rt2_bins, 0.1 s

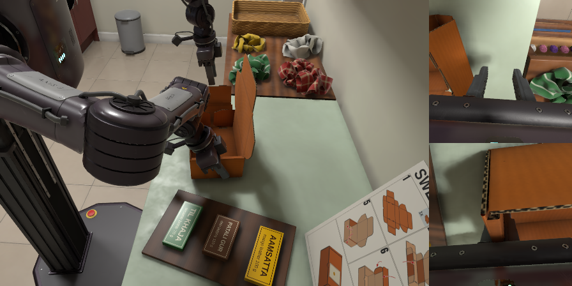R 491 -103 21, 46 0 -89, 0 100 0, 9. L 477 233 115, 18 -1 -98, 16 99 2, 40. Base. Camera 420 -657 641, 6 73 -68, 100 -6 1

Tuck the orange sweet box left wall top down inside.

0 128 128 128 128 128 128 240 132 126 118 126 126 137 163 128 128 128
